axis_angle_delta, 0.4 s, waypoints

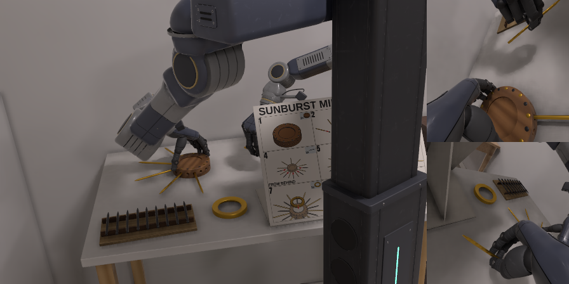R 419 -147 861, 0 0 -100, -10 100 0, 1, tips 15 39 124, 23 54 125, 6 55 125, -10 42 56, -22 42 51. L 574 11 830, 0 0 -100, -14 99 0, 96, tips 15 19 120, 21 -110 121, 4 -110 123, -12 -105 122, -28 -103 103. Base. Camera -626 634 1479, 79 -47 -40, -54 -84 -9

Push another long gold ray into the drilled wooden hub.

right position: 0.9 8.5 -1.4; rotation: 0.04 0.00 1.00 10.3; gripper: 0.0; thumb: 0.1 1.4 -0.5; index: -0.2 -0.8 -0.3; middle: 0.0 -0.6 -0.3; ring: -0.1 0.0 0.0; little: 0.1 -0.1 0.1
left position: 0.0 0.0 -0.1; rotation: -0.28 -0.59 -0.76 0.7; thumb: -0.2 -2.0 0.5; index: -0.1 0.9 0.3; middle: 0.1 0.7 0.2; ring: 0.0 0.2 0.0; little: 0.0 0.0 0.0
base: 0.0 0.0 0.0
